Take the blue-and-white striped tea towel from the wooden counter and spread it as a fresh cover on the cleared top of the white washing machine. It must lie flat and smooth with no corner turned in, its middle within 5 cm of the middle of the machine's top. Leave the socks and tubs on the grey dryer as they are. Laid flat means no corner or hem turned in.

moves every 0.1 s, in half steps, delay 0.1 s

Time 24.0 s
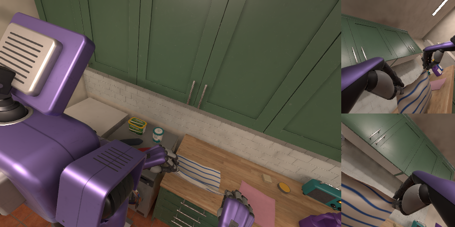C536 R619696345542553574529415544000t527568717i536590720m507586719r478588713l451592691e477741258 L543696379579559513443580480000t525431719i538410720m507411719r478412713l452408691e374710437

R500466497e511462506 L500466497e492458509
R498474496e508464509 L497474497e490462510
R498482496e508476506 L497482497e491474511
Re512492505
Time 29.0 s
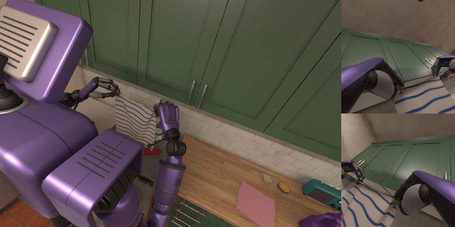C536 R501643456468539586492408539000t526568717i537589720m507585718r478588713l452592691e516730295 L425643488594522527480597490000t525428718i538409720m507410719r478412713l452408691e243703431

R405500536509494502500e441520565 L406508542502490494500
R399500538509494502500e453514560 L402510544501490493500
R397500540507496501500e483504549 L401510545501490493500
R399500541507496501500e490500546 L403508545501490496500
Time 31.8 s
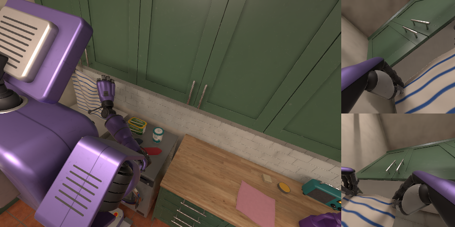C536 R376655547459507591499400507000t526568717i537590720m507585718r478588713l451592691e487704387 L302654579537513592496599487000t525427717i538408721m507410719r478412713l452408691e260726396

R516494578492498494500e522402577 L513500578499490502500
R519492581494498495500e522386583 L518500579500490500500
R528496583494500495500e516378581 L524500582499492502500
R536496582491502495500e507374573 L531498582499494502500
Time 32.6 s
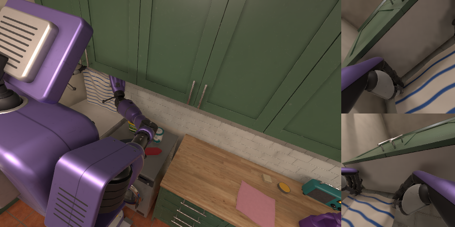C536 R387655583455515588495401514000t526568717i537590720m507585718r478588713l451592691e491663416 L313655616530515594496599486000t525427717i538408721m507410719r478412713l452408691e277721429

R531494554491498495500e439446527 L527498556
R529494547491500495500e430452522 L523498550499494502500
R520492527493502496500 L513498531
R510492503 L504496508
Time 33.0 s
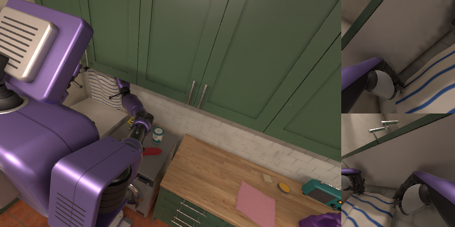C536 R393656596451520585493402519000t526568717i537590720m507585718r478588713l451592691e483652421 L319655629528515595496599485000t525427717i538408721m507409719r478412713l452408691e288717440

L497496495
hold
hold
hold
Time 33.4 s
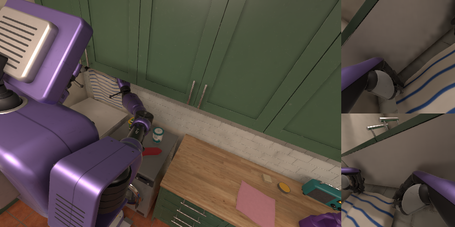C536 R393655597453521586492402520000t526568717i537590720m507585718r478588713l451592691e483650422 L319655629527516595496599485000t525427717i538408721m507409719r478412713l452408691e289717441

hold
hold
hold
R502500488
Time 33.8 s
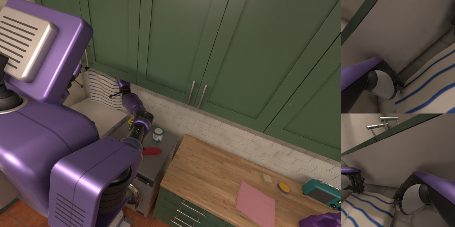C536 R393655597453521586492402520000t526568717i537590720m507585718r478588713l451592691e483650422 L319655629527516595496599485000t525427717i538408721m507409719r478412713l452408691e289717441

hold
hold
hold
hold
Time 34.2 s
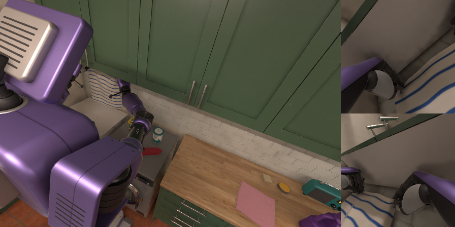C536 R394655597453521586492402520000t526568717i537590720m507585718r478588713l451592691e483650422 L319655629527516595496599485000t525427717i538408721m507409719r478412713l452408691e289717441

hold
hold
hold
hold
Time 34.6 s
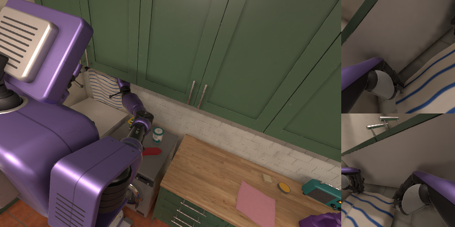C536 R393655597453521586492402520000t526568717i537590720m507585718r478588713l451592691e483650422 L319655629527516595496599485000t525427717i538408721m507409719r478412713l452408691e289717441

hold
hold
hold
hold
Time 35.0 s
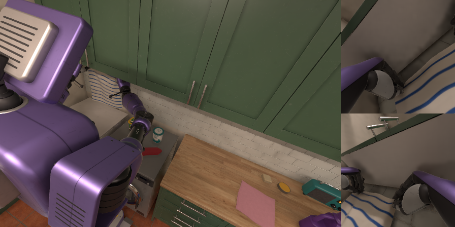C536 R393655597453521586492402520000t526568717i537590720m507585718r478588713l451592691e483650422 L319655629527516595496599485000t525427717i538408721m507409719r478412713l452408691e289717441

hold
hold
hold
hold
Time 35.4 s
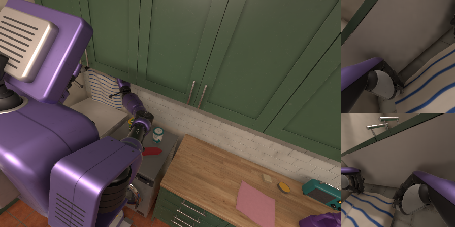C536 R393655597453521586492402520000t526568717i537590720m507585718r478588713l451592691e483650422 L319655629527516595496599485000t525427717i538408721m507409719r478412713l452408691e289717441

hold
hold
hold
hold
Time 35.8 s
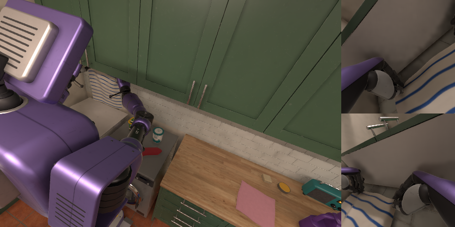C536 R393655597453521586492402520000t526568717i537590720m507585718r478588713l451592691e483650422 L319655629527516595496599485000t525427717i538408721m507409719r478412713l452408691e289717441

hold
hold
hold
hold
hold
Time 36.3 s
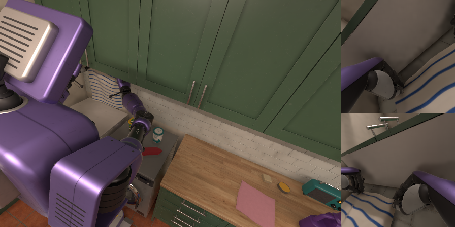C536 R393655597453521586492402520000t526568717i537590720m507585718r478588713l451592691e483650422 L319655629527516595496599485000t525427717i538408721m507409719r478412713l452408691e289717441

hold
hold
hold
hold
hold
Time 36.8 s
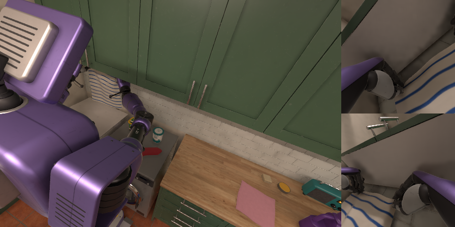C536 R393655597453521586492402520000t526568717i537590720m507585718r478588713l451592691e483650422 L319655629527516595496599485000t525427717i538408721m507409719r478412713l452408691e289717441

hold
hold
hold
hold
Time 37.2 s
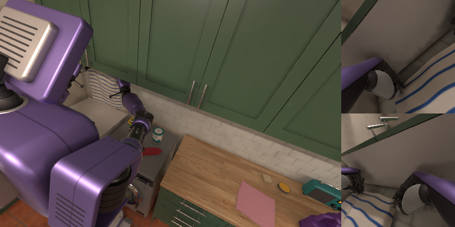C536 R393655597453521586492402520000t526568717i537590720m507585718r478588713l451592691e483650422 L319655629527516595496599485000t525427717i538408721m507409719r478412713l452408691e289717441

hold
R502504488 L495502496
R498512483497498500500 L495516488
R492520475496496499500 L494532479497498500500
R487522466 L489530470496498502500
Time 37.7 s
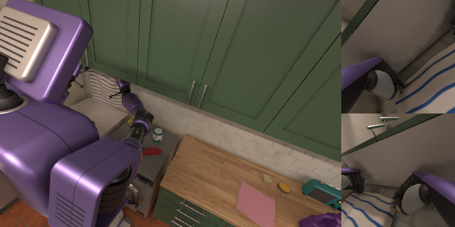C536 R393656597453522585492403521000t526568717i537590720m507586718r478588713l451592691e483651421 L319656628527516595496599485000t525427717i538408721m507409719r478412713l452408691e289717440

R483520455498498499500 L482518462
R482518449496498499500 L479514457497500500500
R481520448 L478518454496502502500
R479522447496498499500 L477520453496502502500
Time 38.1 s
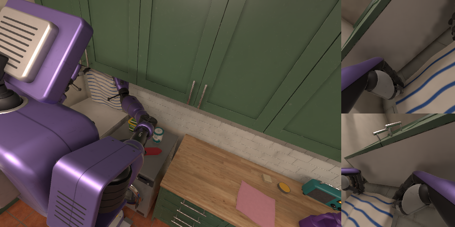C536 R390660590452525584491403524000t526568717i537590720m507586718r478588713l452592691e490657418 L316662621526519595496598482000t525427717i538408721m507409719r478412713l452408691e284721432

R476528447494496498500e512516492 L475526451494502501500
R478534448493496499500e509514492 L477534453492502504500
R478544448493496499500e506512492 L478542454491502505500
R478556451491496498500e507502498 L477554458489502504500
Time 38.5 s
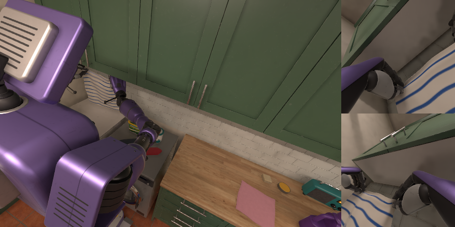C536 R386666580452530582489405528000t526568717i537590720m507586718r478588713l451592691e497666413 L312668611527523593494597477000t525427717i538408721m507409719r478412713l452408691e270722422

R477562455490498497500e504498498 L479564462486504504500
R478570454488498495500e501512493 L478570461483504504500
R476570447488498495500e502522488 L473570454483504504500
R471568440487500494500e505508494 L474572447484504507500
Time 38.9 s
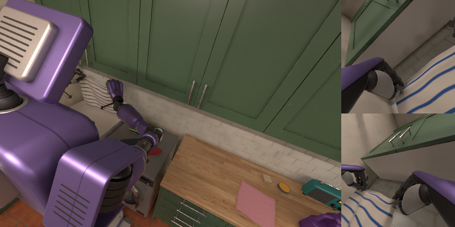C536 R381681571452537580487407535000t526569717i537590720m507586718r478588713l451592691e500672410 L307682602528533590491594468000t525427717i538408721m507409719r478412713l452408691e254719411

R468568438487500494500e504506495 L473572444484504507500
R471566437488502495500e500516490 L472572443485504506500
R471570435487502494500 L471574440483504504500
R468568432489502494500 L470572439485502506500
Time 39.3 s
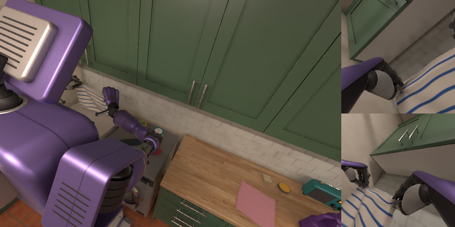C536 R376698559455546577486412545000t526569717i537591720m507586718r478588713l451592691e502677406 L301698590529544585487590458000t525427717i538408721m507409719r478412713l452408691e238714398

R466566431489502494500e487538479 L468572438485502506500
R466570431488502495500e483542476 L470574436485502506500
R466568431487504497500 L470574436485502506500
R466568431488506498500 L468574435485502506500
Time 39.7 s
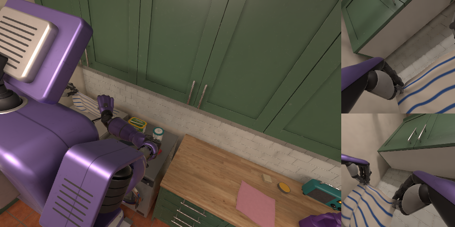C536 R369714544460554574485416552000t526569717i537591720m507586718r478588713l451592691e501686401 L294715577528554580483584449000t525427717i538408721m507409719r478412713l452408691e229709385

R465566430490504497500 L469572433485502506500
R465564430490504497500 L468570432485504506500
R466562431490506497500 L468568432486504507500
R466562431488508498500e470530480 L469566433488502505500
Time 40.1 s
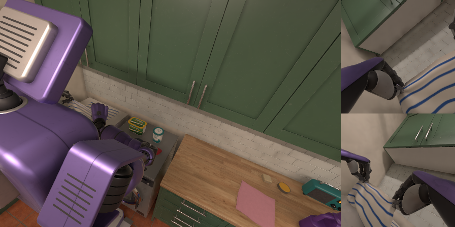C536 R361730529464560572487421559000t527569717i537591720m507586718r478588713l451592691e496695394 L287730562527562574479578442000t525427717i538408721m507409719r478412713l452408691e223704372

R465560430488508498500e470528480 L469564433488502505500
R465556430488508498500e467528478 L469558433486502507500
R466550431488510498500e463532472 L469554433486502507500
R468546432487510497500e456548453 L468548435488502505500
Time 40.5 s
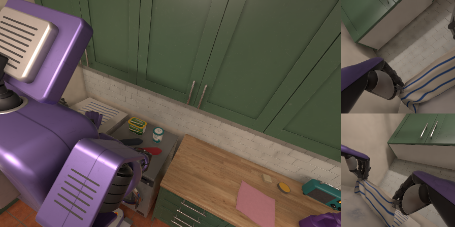C536 R354744514469565569492426566000t527569717i537591720m507586718r478588713l451592691e488704388 L280744547525569568474572436000t525427717i538408721m507409719r478412713l452408691e220700360

R468544435486510499500e447560436 L471546437491502505500e478472489
R470538442487510500500e449546445 L475542443491500505500e481476492
R475536446490512500500 L478542448491500508500
R480534452491510498500 L481536454492500506500
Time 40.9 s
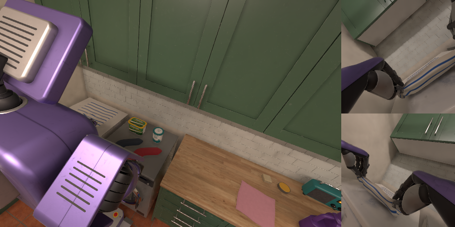C536 R347755500476572565497433574000t527569717i537591720m507586718r478588713l451592691e477716375 L273755534523574563471567431000t525427717i538408721m507409719r478412713l452408691e219697349

R482532456491508498500 L482534459493500505500
R488532467493508499500e467518471 L485534467495500503500
R489532475496506499500e465522461 L491534477495500503500
R493532484498504499500e474514471 L494536482
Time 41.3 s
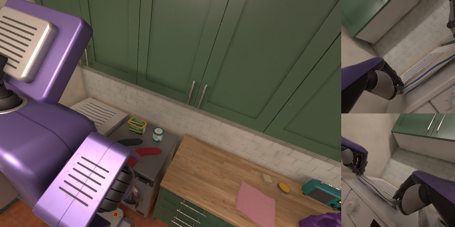C536 R343763491481576562503437578000t527569717i537591721m507586718r478588713l451592691e467721367 L269762526520577560469563429000t525427717i538408721m507409719r478412713l452408691e220695343

R499528489498504499500 L495532488496500502500
R502516494 L498520493
hold
hold
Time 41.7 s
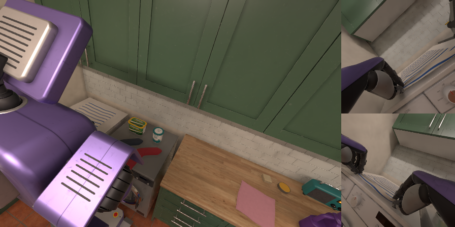C536 R342769489483577562505438578000t527569717i537591721m507586718r478588713l451592691e462724361 L268768523519579559468562428000t525427717i538408721m507409719r478412713l452408691e222697342

hold
R500496497 L498502490499498502500
R498496493 L496502486499496502500
R495496488 L495502481500494500500
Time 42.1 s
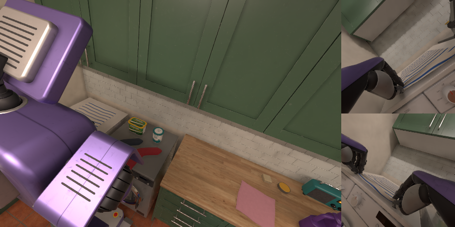C536 R342769488483577561505438579000t527569717i537591721m507586718r478588713l451592691e462724361 L268768523518579558469561427000t525427717i538408721m507409719r478412713l452408691e220696342

R494498485 L495502475500494500500
R495498488 L495502478500496500500
R496496492 L497502485500496500500
R498496496
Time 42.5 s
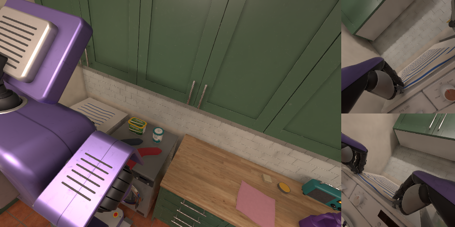C536 R341769486483577562505438579000t527569717i537591720m507586718r478588713l451592691e461724360 L267768519516579559471561426000t525427717i538408721m507409719r478412713l452408691e222695337

hold
L501502496
hold
hold
hold
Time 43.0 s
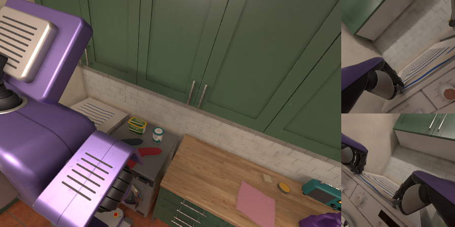C536 R341769485483577561505438579000t527569717i537591720m507586718r478588713l451592691e461724360 L267768518515579559472561426000t525427717i538408721m507409719r478412713l452408691e222695336

Rt502523491i499483493m501496497r500502500l500501500 L500500497500502500500t504475490i497518493m501506497r500498500l500498500
Rt501509496i500497498m500506499r499509500l500508500 Lt502491496i498505497m501497499r499491500l499491500
Rt499494500i500511500m500514500r500511499l500515500 Lt501509500i499491499m500488500r500484500l500485500
Rt499487501i499508498m500515500r501511499l500511500 Lt501516501i499494497m500486500r500484500l500489500
Rt499485502i499514499m500516502r500512500l500511500 Lt502518502i500487499m500488501l500490500
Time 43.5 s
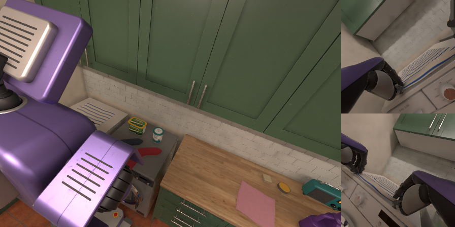C536 R341769485483577561505438579000t527570716i537595720m507593718r478596712l452600691e461724360 L267768519516579559472561426000t525427716i537404720m507404719r478403713l451399691e222695336

R498496499t500492501i500508500m500508501 Lt500510501i500491500m500495500l500494500
Lm500499500
Rt500497501 L501502496t500505501
hold
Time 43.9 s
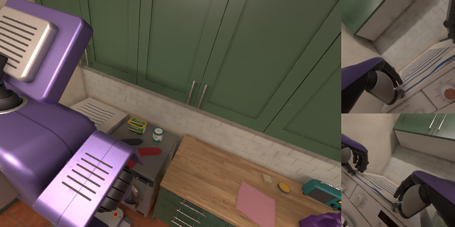C536 R341769485483577561505438579022t526559717i537607719m507607719r478608712l452611691e461724360 L267768519515579559472561426021t526440717i536393719m507393719r478393713l452389691e222695336

R500498497t500497501 L502500494498498499500t500505501
R498498496t500496501 L499500492498496499500t500506501
R496496492 L497498487500494500500t500502500
R494496485 L496496483502494501500t500499500
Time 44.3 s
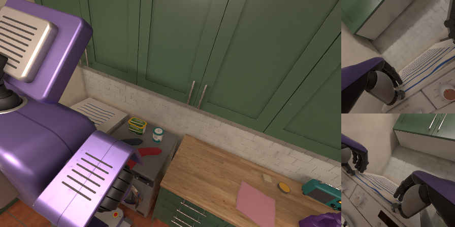C536 R341768485483577561505438579023t526558717i537607720m507607719r478608713l452611691e462724360 L267768518515580558473560425026t526445718i536393719m507393719r478393713l452389691e221694336

R494496479t500499500 L494494479500494500500t500497500
R492496475t500501500 L490496474501492498500
R490496471t500502500e503500503 L490498468501488498500t500499500
R493496468500498500500 L490498465500488500500
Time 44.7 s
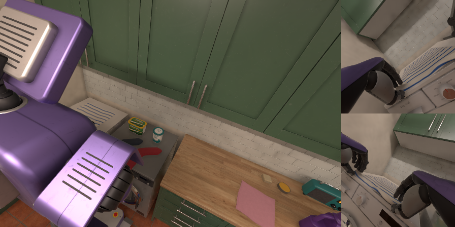C536 R339768481483577561505438579025t526556718i537607720m507607719r478608713l452611691e461725357 L265767514511580560478560423024t526443718i536393719m507393719r478393713l452389691e223693331

R494494466500496500500 L491494467500488500500
R501482470500492500500 L494484469500488500500
R512462473500486500500 L500464474500490500500
R526440478500482500500 L508442478500492500500e432438529
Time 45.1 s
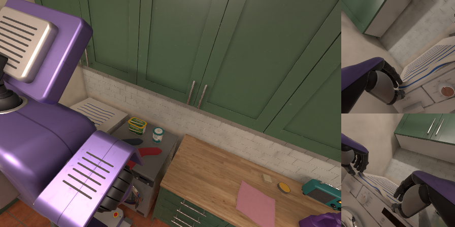C536 R338766475481577561503438578024t526557718i537607720m507607719r478608713l452611691e464727356 L262766507505579561486561422024t526443718i536393719m507393719r478393713l452389691e226692322

R539424478500480500500 L517424483500496500500e415422544
R542420483499480502500 L523422488500498500500
R540424489499482502500e593470541 L522428495
R529444496500488500500 L517448498
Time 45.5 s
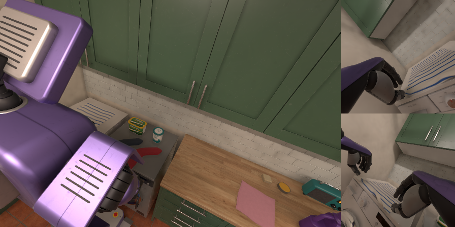C536 R345751469473577558491438578024t526557718i537607720m507607719r478608713l452611691e483725358 L265750503502579561490561421024t526443718i536393719m507393719r478393713l452389691e215678321

R511474499 L507476501
hold
hold
L501500498
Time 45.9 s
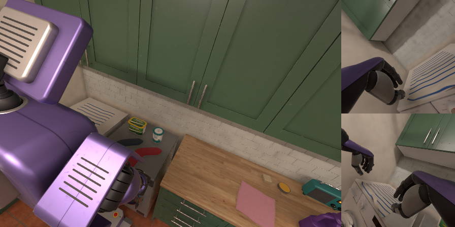C536 R349744469470577556487439578023t526557718i537607720m507607719r478608713l452611691e491722362 L267744503501580560490560421024t526443718i536393719m507393719r478393713l452389691e209671324

hold
R505498497 L512498510
R510496490 L533498535e464512600
R524494486500502500500 L551498555e463522627
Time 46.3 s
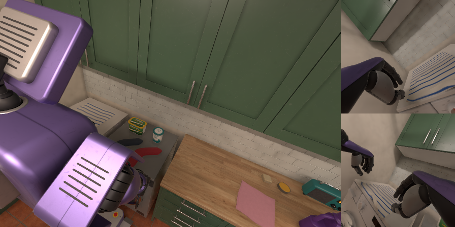C536 R349744469470577556487438578023t526557718i537607720m507607719r478608713l452611691e491722362 L268744504502579561489561421024t526443718i536393719m507393719r478393713l452389691e210673325

R538492482 L557498560500500500500e472528632
R552490475503504500500 L558496558503502500500e480532628
R561486470504506501500 L558496555e491534622
R569486466503506500500 L557498557503504500500e500536619
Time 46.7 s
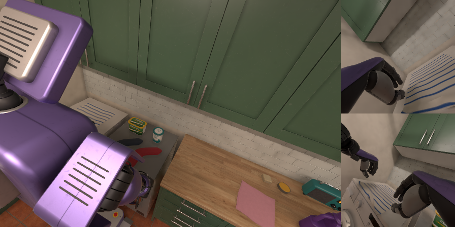C536 R357742465471576557489438577023t526557718i537607720m507607719r478608713l452611691e498723358 L280744518502579562490562422024t526443718i536393719m507393719r478393713l452389691e207679345

R576486464503506500500 L557498560e508538616
R579488464503508500500 L557502560503504497500e514540612
R577486463503508500500 L557500560e520540607
R575486463503506497500 L555500559504506498500e529542604
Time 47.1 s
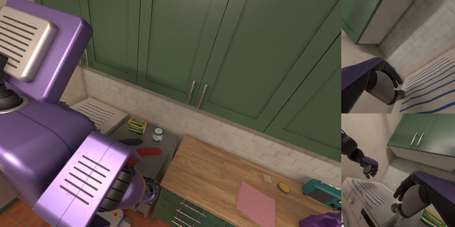C536 R374738458473574561493435576023t526557718i537607720m507607719r478608713l452611691e512723348 L293745532502578563490563423024t526443718i536393719m507393719r478393713l452389691e209688364

R572486466503506497500 L556502561e535542599
R567490469501508498500 L556504561503504497500e541544596
R556490473501506498500 L554502563503504497500e549544592
R541492479501504498500 L554506563503504497500e553542587
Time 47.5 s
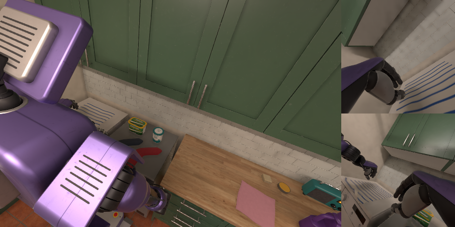C536 R391735450475573564497434575023t526557718i537607720m507607719r478608713l452611691e524721338 L306746547503576564489564424024t526443718i536393719m507393719r478393713l452389691e216697381

R527494486501504498500 L554506563504504495500e559542582
R515498491 L553510564504504495500e562542579
L552512566
L551514568504504498500
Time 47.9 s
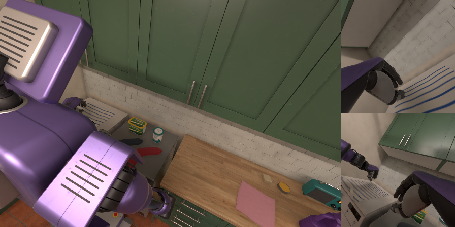C536 R398734447477573565498433574023t526557718i537607720m507607719r478608713l452611691e530720334 L318749562504576565489565425024t526443718i536393719m507393719r478393713l452389691e227705396

R498500499 L548516568e575536572
L544518570e575530572
L540522571e579530570
L533532561503502497500e579530558
